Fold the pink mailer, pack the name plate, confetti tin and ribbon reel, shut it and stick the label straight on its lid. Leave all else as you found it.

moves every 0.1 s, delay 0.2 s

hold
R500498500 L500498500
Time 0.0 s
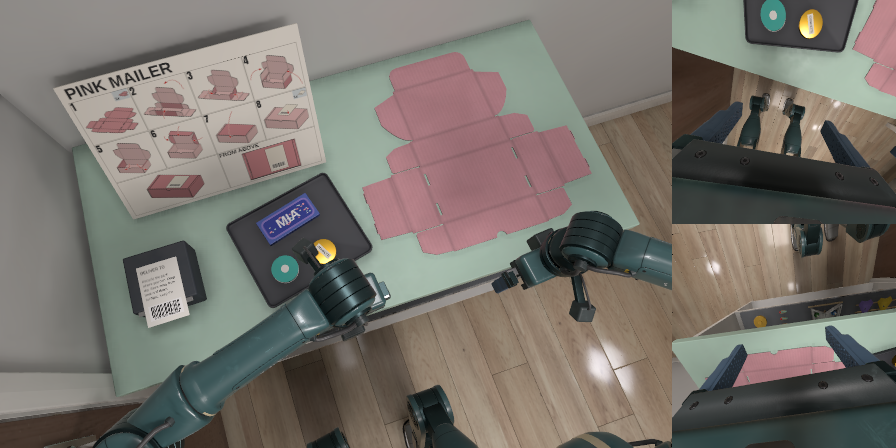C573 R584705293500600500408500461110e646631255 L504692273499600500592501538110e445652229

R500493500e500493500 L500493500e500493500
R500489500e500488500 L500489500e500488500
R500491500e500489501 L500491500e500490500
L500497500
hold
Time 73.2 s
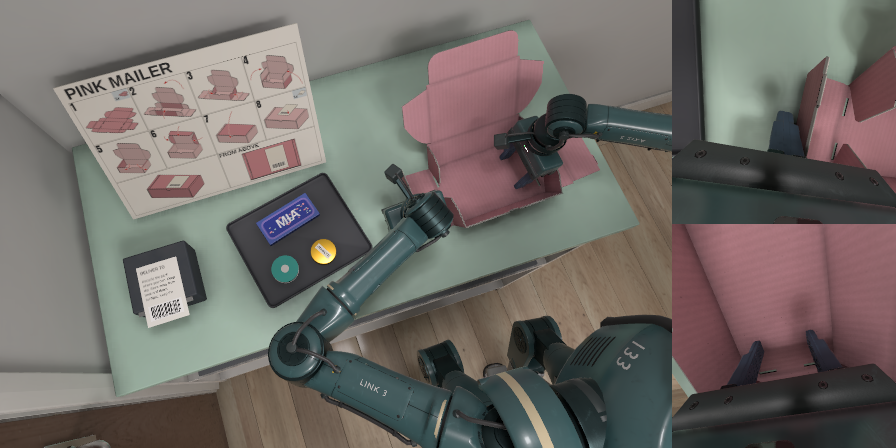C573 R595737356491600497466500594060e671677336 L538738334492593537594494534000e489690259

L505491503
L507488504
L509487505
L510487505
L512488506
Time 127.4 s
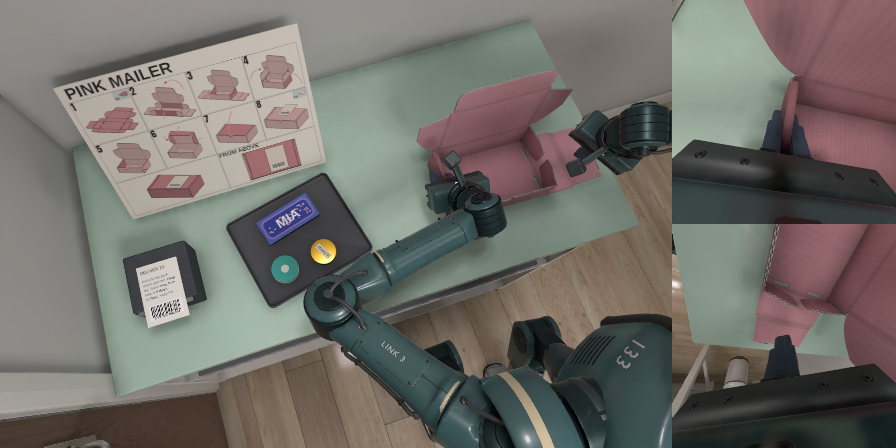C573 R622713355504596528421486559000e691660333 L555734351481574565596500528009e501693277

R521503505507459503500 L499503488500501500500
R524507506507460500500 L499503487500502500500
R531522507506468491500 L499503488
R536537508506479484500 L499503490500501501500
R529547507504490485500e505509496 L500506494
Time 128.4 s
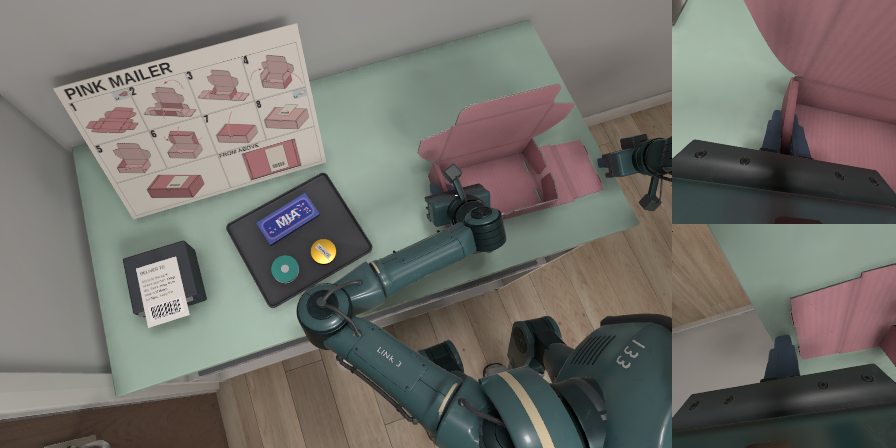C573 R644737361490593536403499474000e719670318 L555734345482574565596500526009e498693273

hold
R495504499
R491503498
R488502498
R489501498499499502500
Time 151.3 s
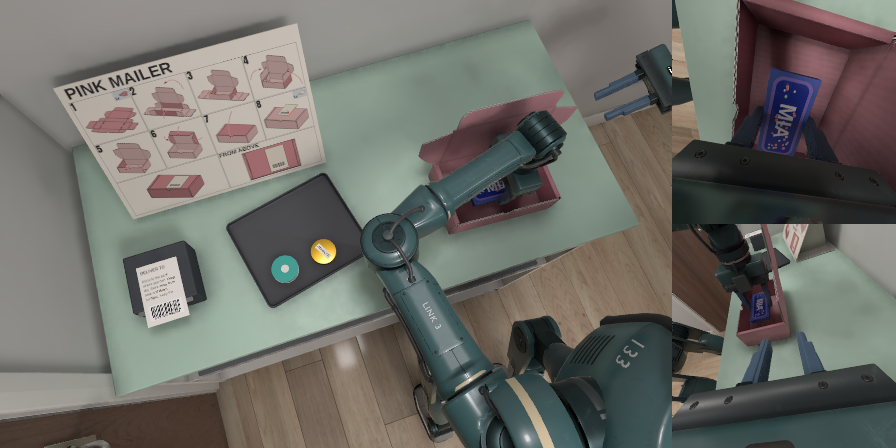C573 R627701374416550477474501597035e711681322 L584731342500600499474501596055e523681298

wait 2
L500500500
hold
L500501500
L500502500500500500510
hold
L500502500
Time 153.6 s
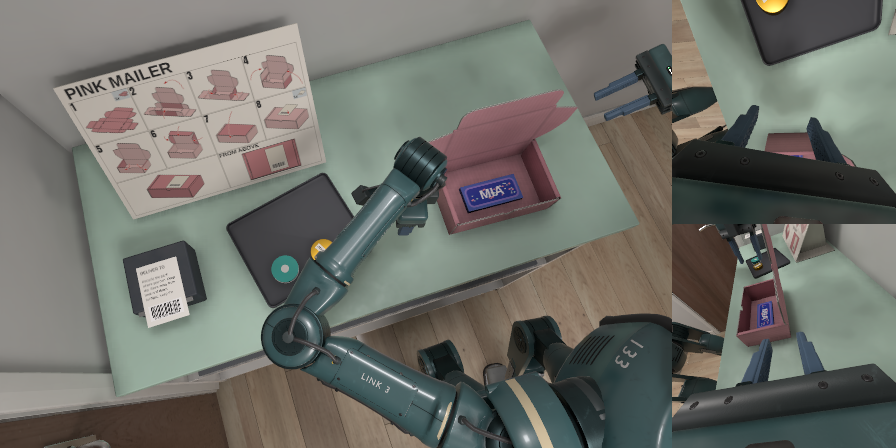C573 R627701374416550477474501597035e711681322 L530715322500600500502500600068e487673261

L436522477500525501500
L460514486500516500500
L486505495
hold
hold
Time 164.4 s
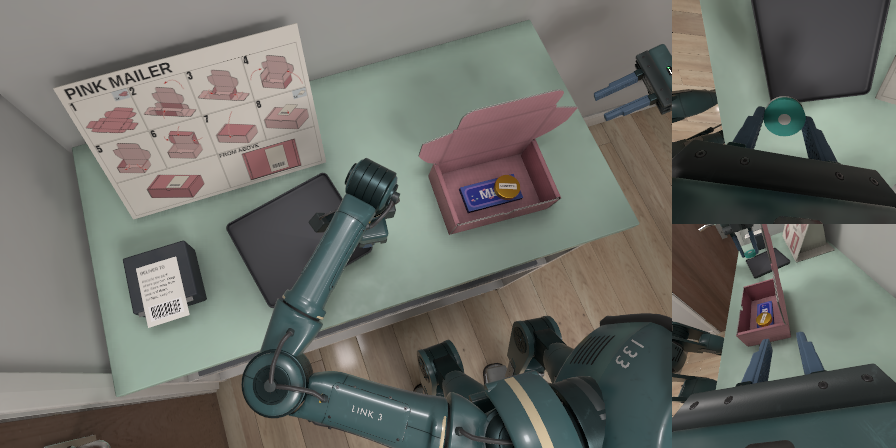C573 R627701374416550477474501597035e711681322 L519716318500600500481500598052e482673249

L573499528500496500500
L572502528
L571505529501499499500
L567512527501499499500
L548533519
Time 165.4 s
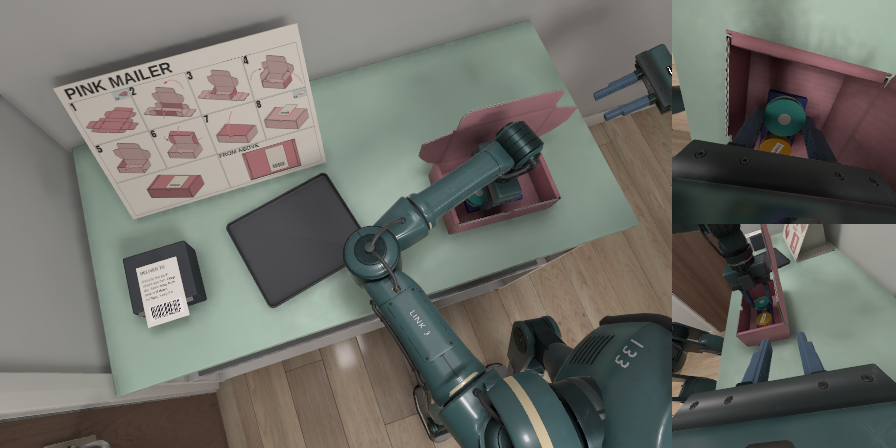C573 R627701374416550477474501597035e711681322 L576733340500600500474500597052e516682294

hold
L499502500499500500511
hold
hold
hold
L499495500
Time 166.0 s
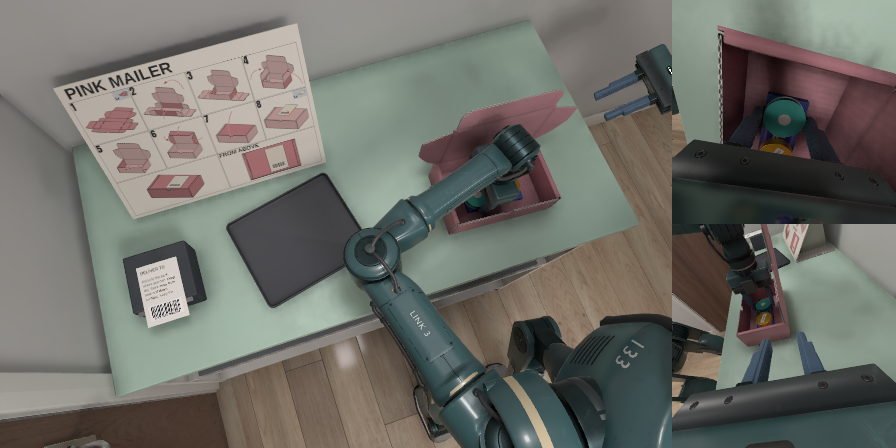C573 R627701374416550477474501597035e711681322 L576735340500600500474500596058e516683294

L497473500
R496500499500500500490 L493451499501500499472
R472500493 L485444497502500494500
R446500487 L475451496503500488500
R435500484 L461465495504500480500
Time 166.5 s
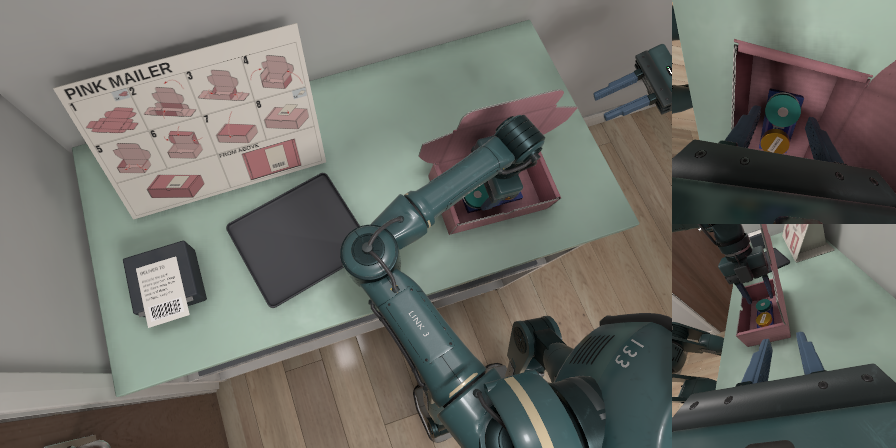C573 R627701374416550477474501597033e711681322 L574724340500600500474500597062e515678294

R440499485 L451478494506500474500
R458499490 L446485493507500471500
R477499495501500500475 L447485496508500471500
R492500498 L451486508508500470500
L456489523508500470500
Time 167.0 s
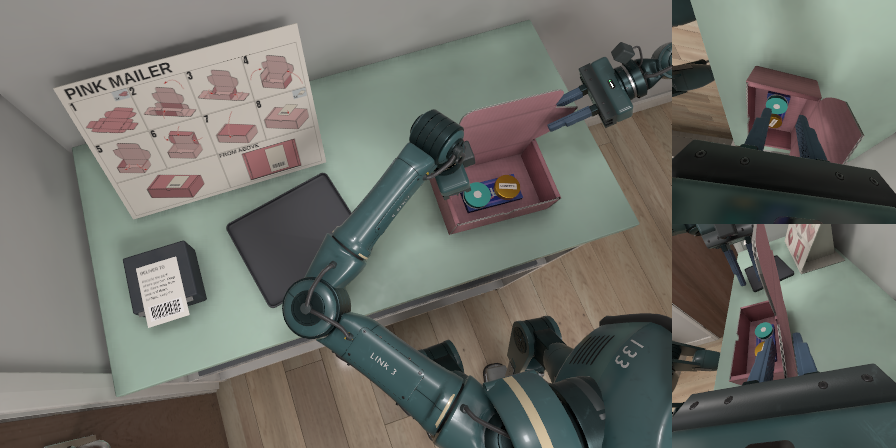C573 R599701366417550476473501596025e699683329 L553707337537592509474501597035e493679272

R501501501 L466495540507499472500
L480499551506499476500
L508502547505500483500
L531501537504500490500
L529501521502500495500
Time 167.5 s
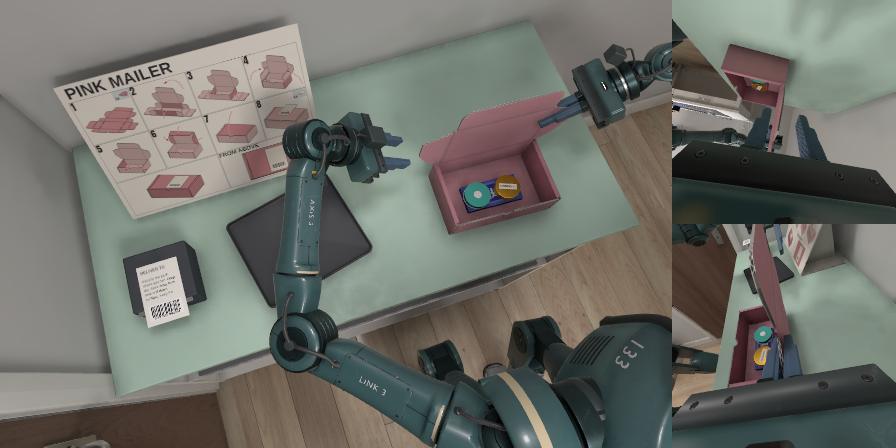C573 R597701366417550477474500596002e698683329 L533702351578559520474501596035e491686266

L513500508
L502501501
hold
hold
hold
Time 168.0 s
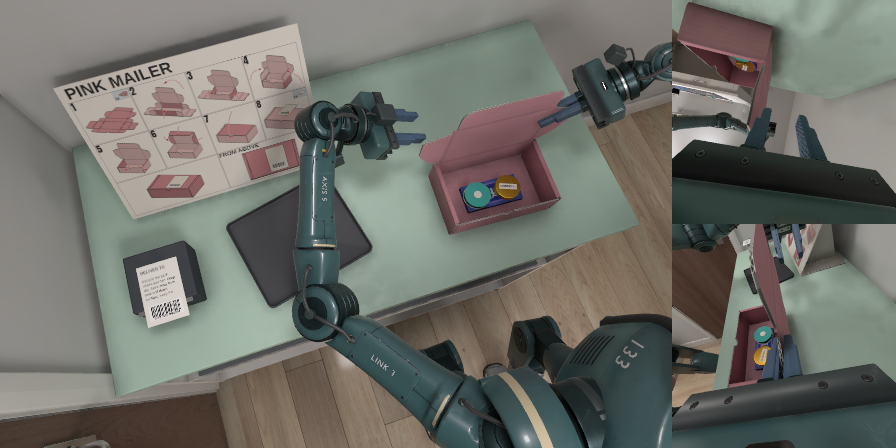C573 R597701366417550477473500596002e698683329 L541702361584550522474500597035e498689275

L505500490
L510500479
L512500478
L513500483
L517500487
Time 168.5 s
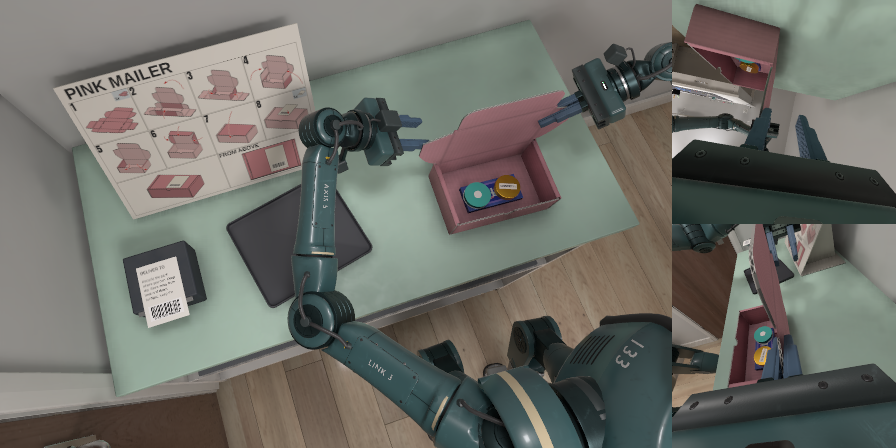C573 R597701366417550477473500596002e698683329 L544702357584550523474500596035e495690271

L519500491
L521500495
L521500499
L519500503
L515500506
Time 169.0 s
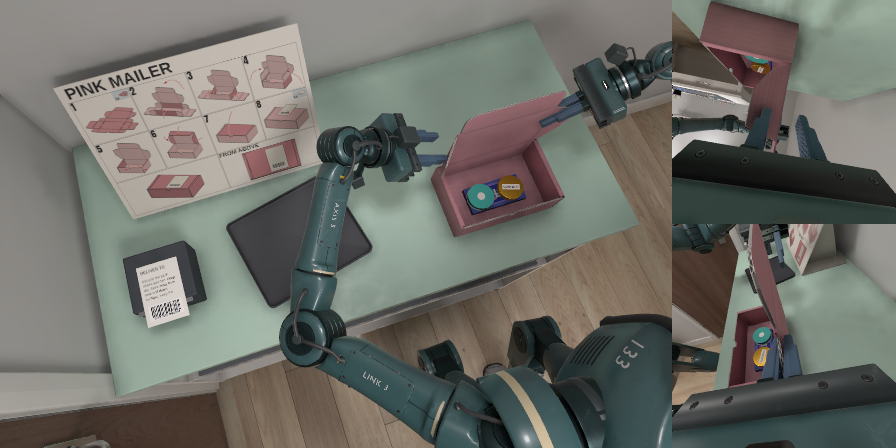C573 R597701366417550476473500596002e698683329 L551702350583550523474500596035e493692266

R498501500500501500500 L513500508
L511500509500500500484
L509500506
L508500503500500500467
L506500503
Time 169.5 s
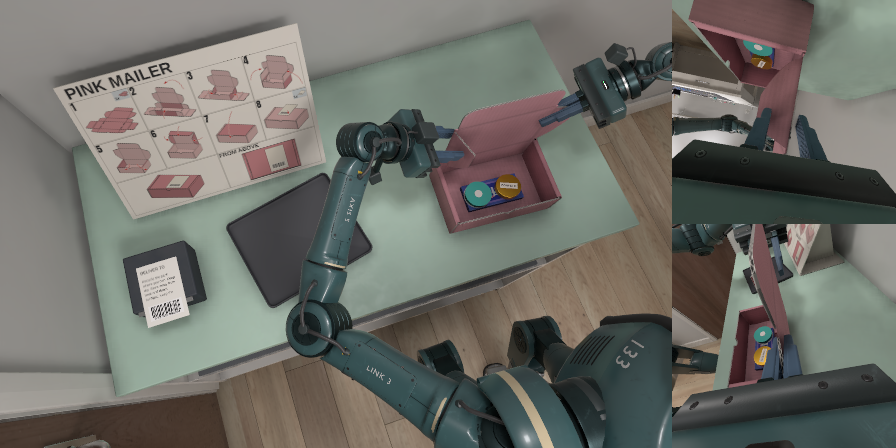C573 R597701366416550478474500597002e698683329 L559702353584550522474500597033e496693270

L505500504
hold
L503500502
hold
hold
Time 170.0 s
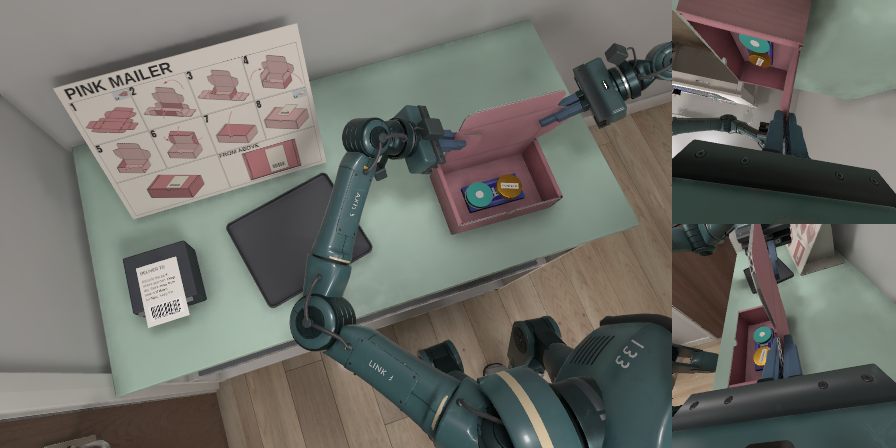C573 R597701366417550477473500596002e698683329 L561702354584550522475501597005e497693271

R498501499499501500517
hold
R499501500500500500500
R500500500
R512500503500500500511
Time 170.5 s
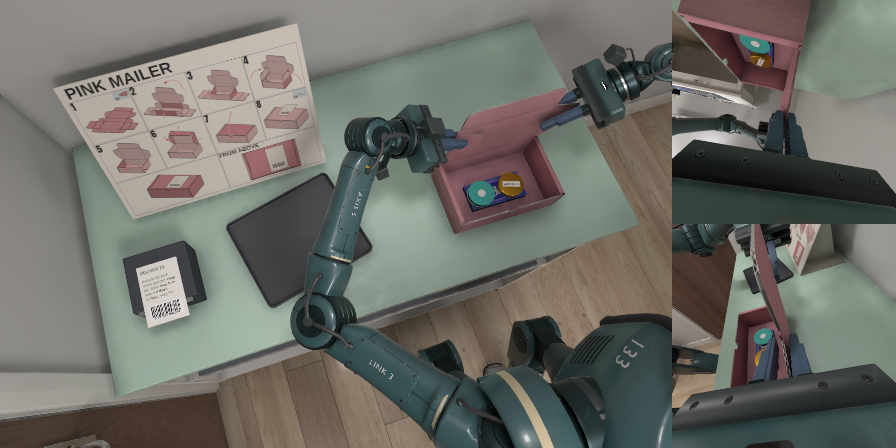C573 R597701366416550477474501597019e698683329 L562702354584550522474501597005e497693272

R533500509500499500500
R548500513500499500507
R551500514e521495490
R541499514e513493495
R525499516
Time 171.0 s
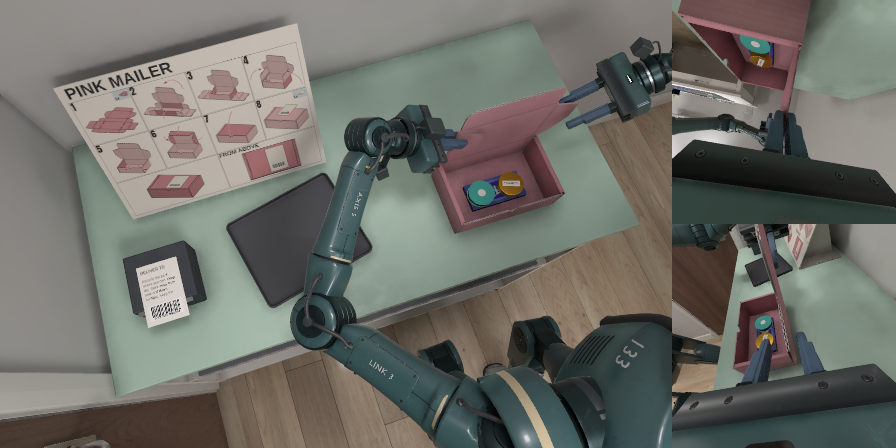C573 R611701370417550476473501596035e703683326 L561702354584550522474500597004e497693272

R509501520
R495501526
R483501522
R473501510
R473501498
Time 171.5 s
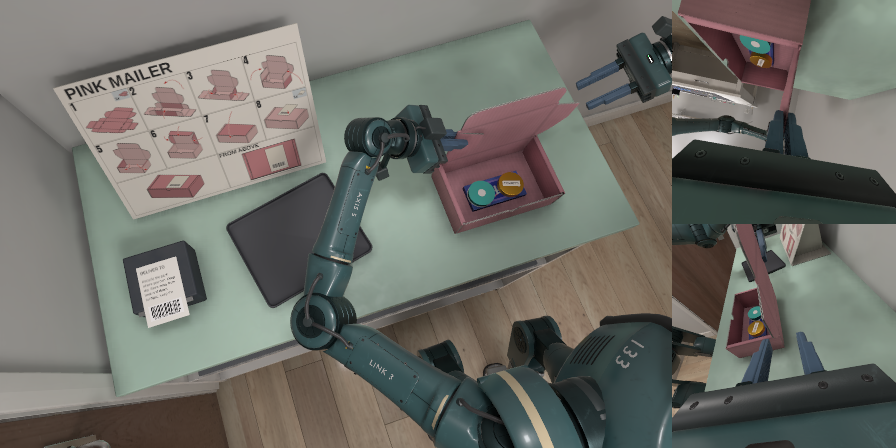C573 R619701381417550476473500596035e702681328 L562702354584550522474500597004e497693272

R481500491
R491499487500500500500
R500499483
R503500480
R501500480
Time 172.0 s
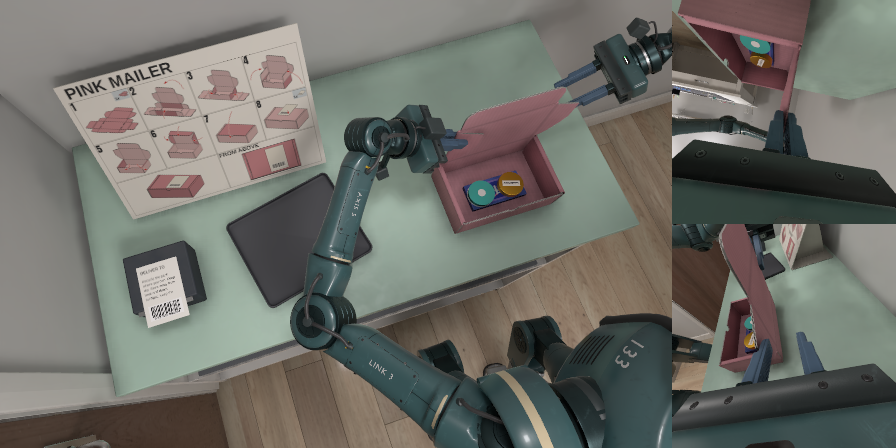C573 R609701378417550476473501596035e696681330 L561702354584550522474500597004e497693272

R496499481
R491499482
R488500484
R485500487
R484500491
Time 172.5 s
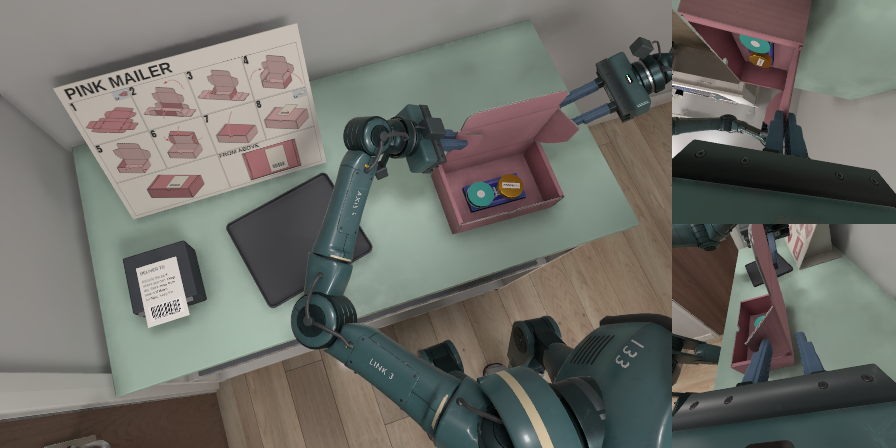C573 R608701368417550476473501596035e703682327 L561702354584550521476501597004e497693272

R484499495
R485499499
R486500502
R488500502500501500484
R491500499
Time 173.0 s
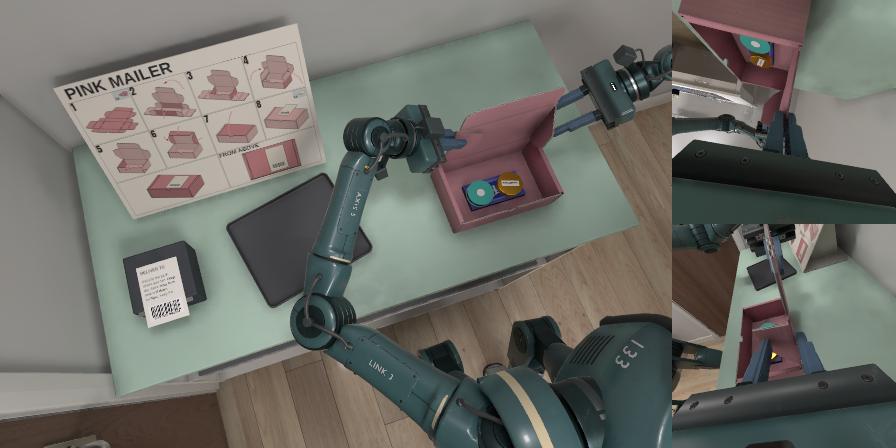C573 R600701365417550475472501596035e701683328 L561702355583550522474500597004e497693272

R494500498500500500465
R495500499
R496500501
hold
hold
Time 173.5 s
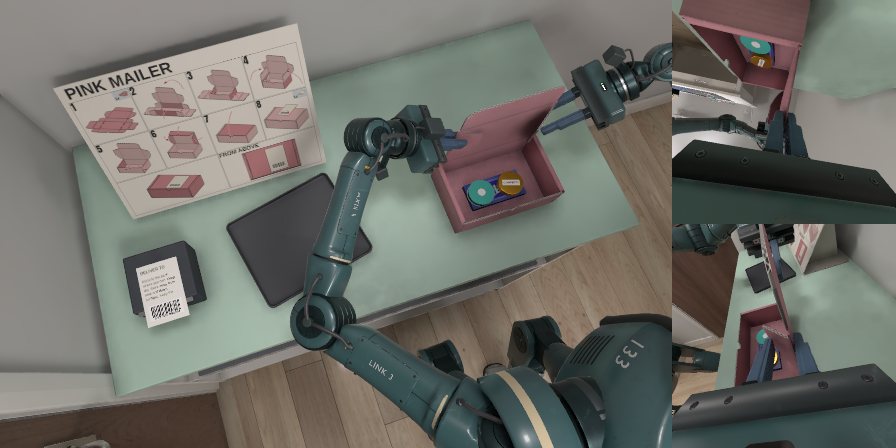C573 R596701365417550476473501596022e698683329 L561702354584550522474500597004e497693272

hold
hold
hold
R500500500500501500508
R502500499500501500525
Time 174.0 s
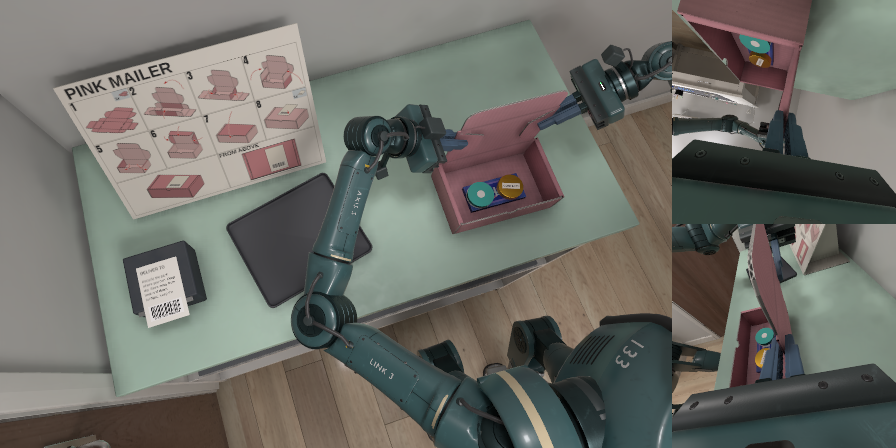C573 R596701365417550475471501596005e697683329 L561702354584550521476501597004e497693272

R504500496
R505501494500501500528
R506500493
R507500494500500500526
R509500494
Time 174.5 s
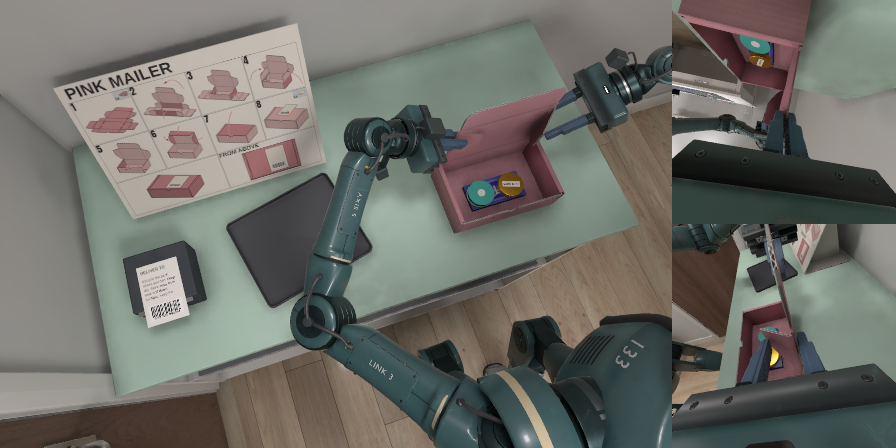C573 R598701363417550476472501596041e699683328 L561702354584550522474500597004e497693272

R512500495
R518499499
R525498504500500500478e515496492 L500500499501500500500
R528493509e513492494 L501501493510499503500
R526484511501500498460 L503502486519499505500e485503474
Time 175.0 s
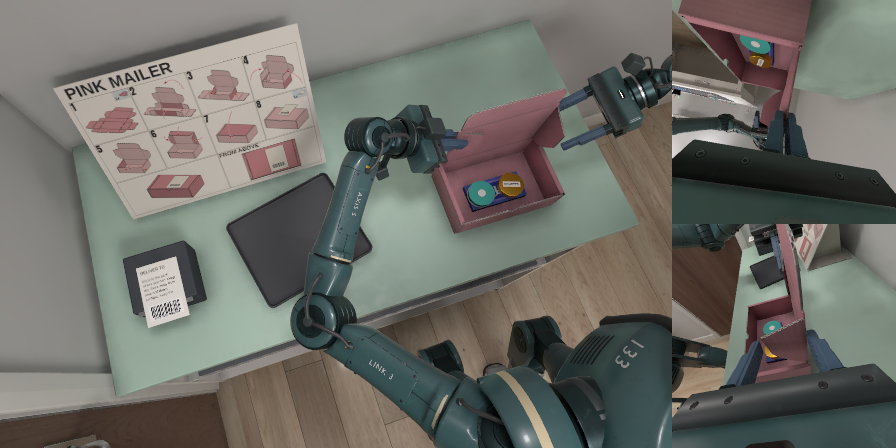C573 R605701361417550476472501596062e705683326 L562702354584550522475500597004e497693272

R517466505504500488460 L505504482523500506500
R507452497506500477460 L505506482524501507500
R495458486507500475465 L504508483524501507500
R484475478506500479500 L504509484522501507500
R461490475504500488500 L503506490514501504500
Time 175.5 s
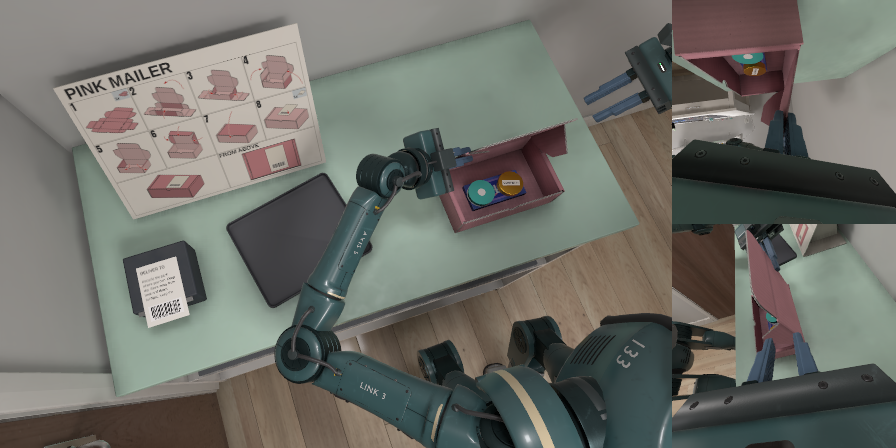C573 R614685363430568480473500596022e707671326 L564703347578547541476463590004e491695259

R439498475
R428503474500499499500
R428503474e448491514 L500501501500500500500
R429504471e447491510
R435505471e449493506
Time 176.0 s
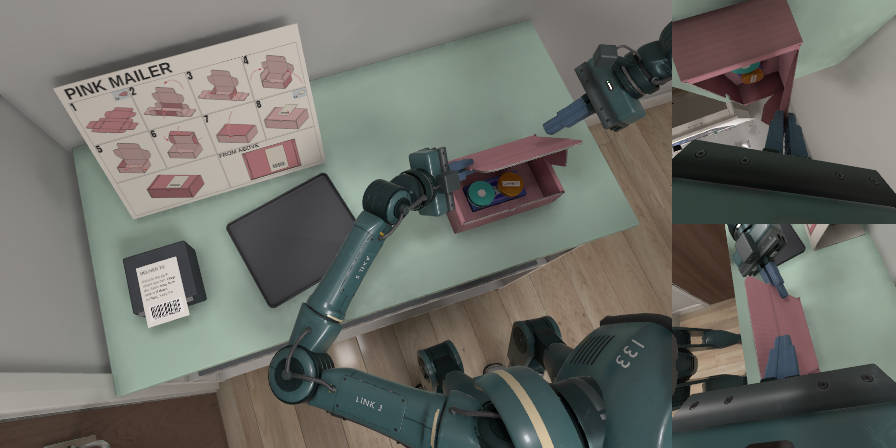C573 R587682349442579482472501596000e689661333 L565705343576543548478447582004e489696252

R459503481
R485501493
hold
R501500501
L499501500
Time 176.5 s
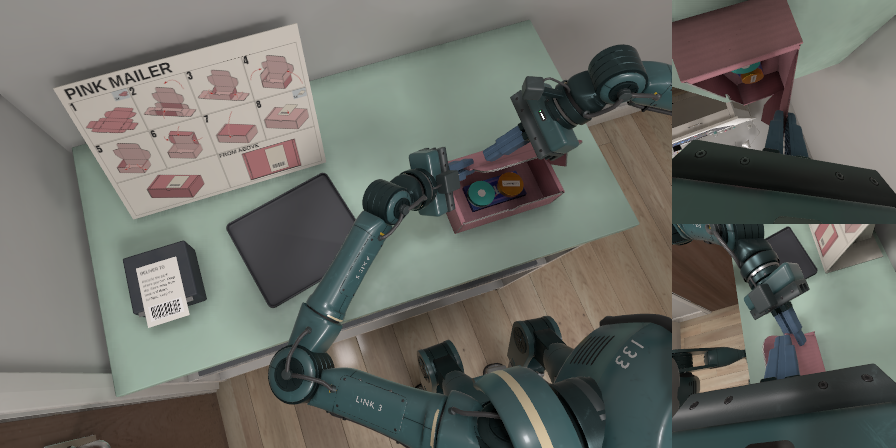C573 R566683339442579483472500596000e669657336 L565705344576544548478447582004e489696252

hold
R500500501
hold
R500500501
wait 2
R504505490500498501500
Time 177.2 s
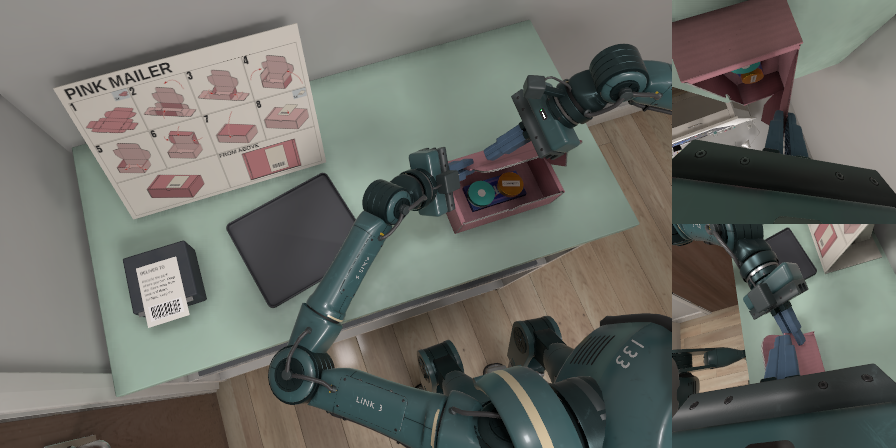C573 R566683340441579483472500596000e669658336 L565705343576543548478447582004e489696252

R508510481500497501500
R508513480
R505515483500498500500 L499501501
R504518486
R503520488
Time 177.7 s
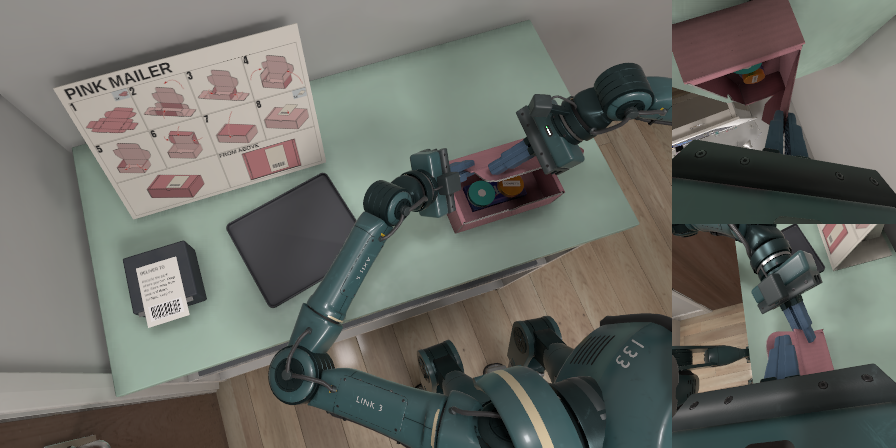C573 R568687334441578482470499595000e673660336 L565705343577544547480447582004e489697251

R503522489501499500500 L498499502502498500500
R502524490504499500500 L499500500505498501500
R502526492508500501500 L500502498509498502500
R502529493510500502500 L500503496511499502500
R501529495511500503500 L501504494512499503500
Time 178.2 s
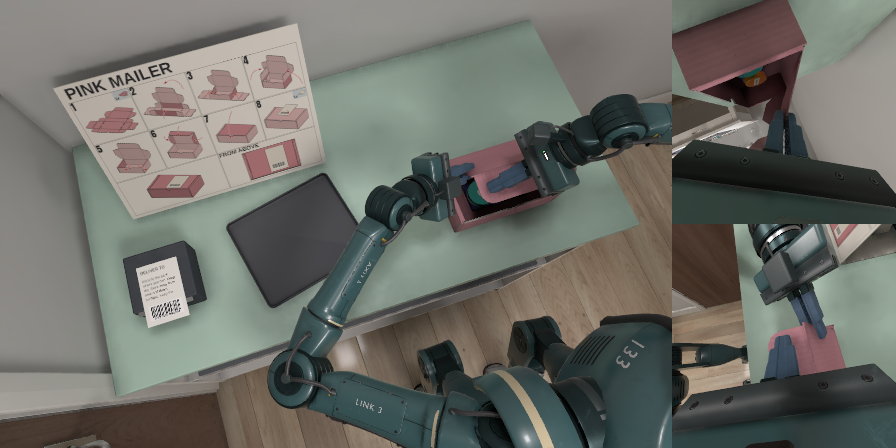C573 R570696329439578486469493595000e677663336 L565707342575543550481441579004e488697250

R501528497511500503500 L502504494513499503500
R501525498511500502500 L502504494513500502500
R501521498510500502500e502504500 L502504494511501502500
R500515499507500501500 L502502495507501501500
hold
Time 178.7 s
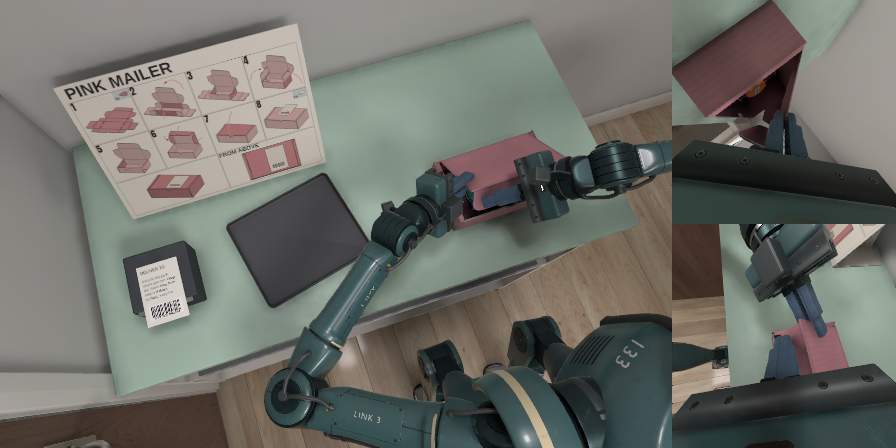C573 R570708327433575502471471591000e681667336 L566710339571535560486423562004e487698243

hold
R500504502
hold
R499505505
R499505507
R499505506
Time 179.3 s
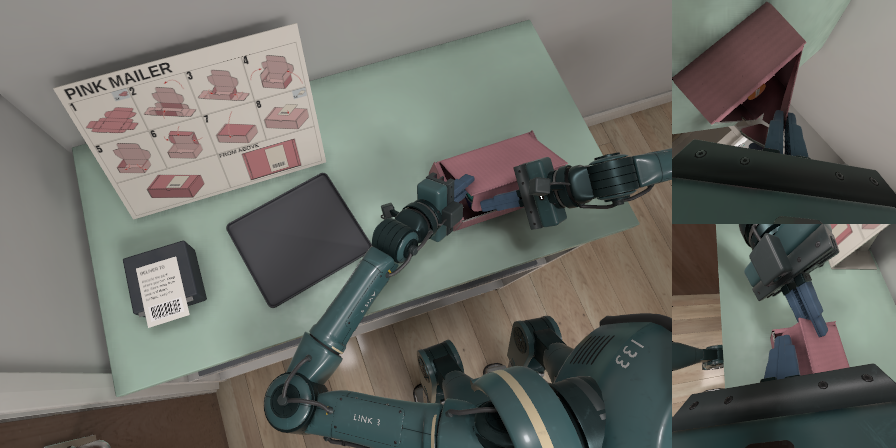C573 R570710327432574505471467590000e681667336 L566711338571533562487420558004e487699241

hold
hold
R500510502505500500500 L502502496505501500500
R501516500509499502500 L503506494510501502500
R501521498510499503500 L503511492515501504500
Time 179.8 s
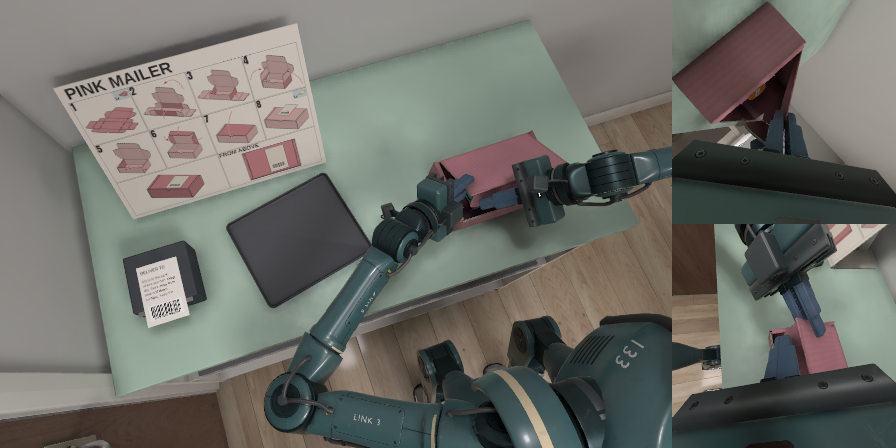C573 R570710328432573505471466589000e681667336 L566711339571533562487419558004e487699241

R503520498508500502500 L504513492516501505500
R510502496497501498500 L503509494510501503500
R517481496486501495500 L502505497503501501500
R519466510480501494500e517484497 L500503498500501501500
R516465524478500495500e514496497
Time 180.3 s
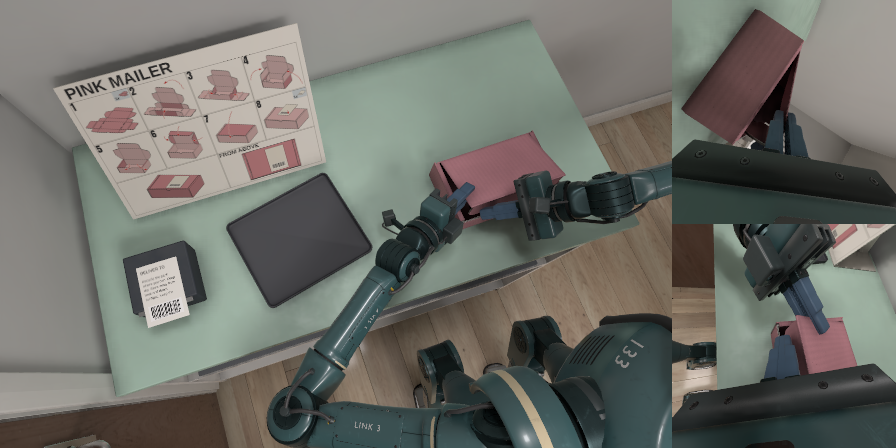C573 R573715325432572508470461587000e683672335 L567715336569522569492407537004e488702235

R514483531482499497500e508504498 L500503499
R513505531488499498500 L500503499500500501510
R513516521494499498500 L500504499502498499508
R511515509497500499500 L500504499506496498508
R507509502 L498504496505496498500
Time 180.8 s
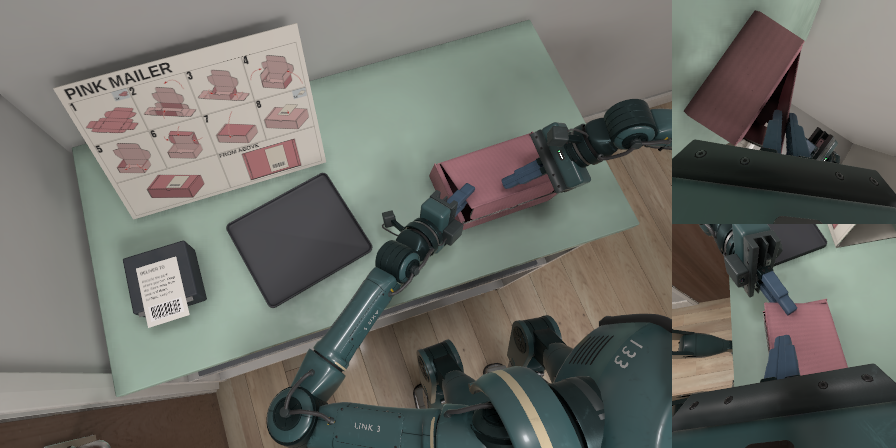C573 R581707338437576485468491594000e689670334 L567716336569522569493407536013e488703235

R503504501 L496502493502498499505
L493500491
L491499489
L487499488
R500502500500500499500 L483497486500500500509
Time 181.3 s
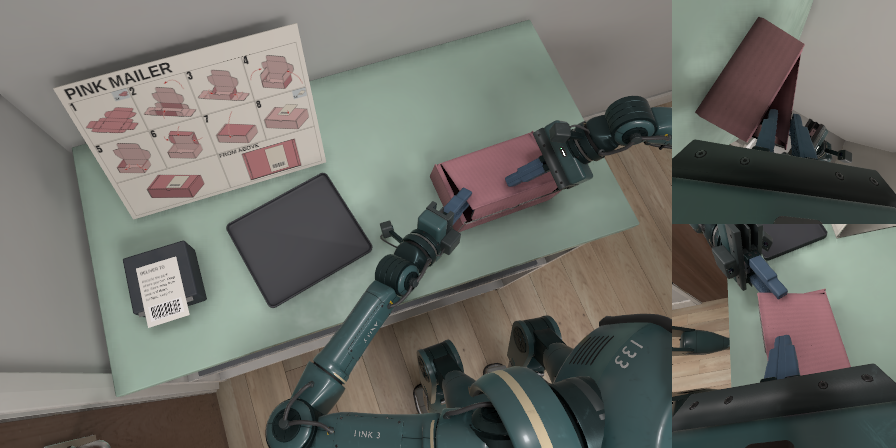C573 R583710339437576484467493594000e691672333 L565716333566516573489405531019e488703230

R500506499498500499500 L474489486e497486473
R501511497495500498500 L465479486e495478471
R501515495494500498500 L458473488500498501500e497478470
R501515495 L450474494502493502500e499480470
R501515496 L442477502504487504500e502485473
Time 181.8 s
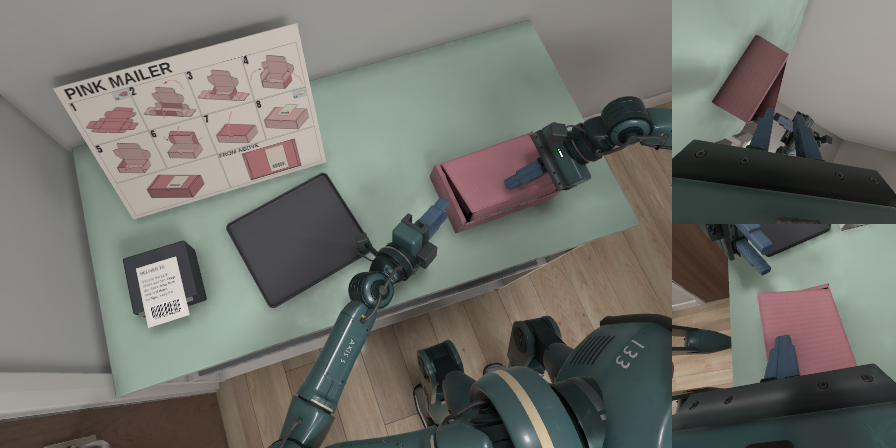C573 R584713338438576480467498594000e691673333 L551710325566516573489405531028e487696217

R501516497 L434483513507478506500e503490480
R501516498 L428489523509471508500e499487490
R500510499 L426492528510468509500
R500503499 L428492527510467509500
R501497500 L441493520508473507500e491477515
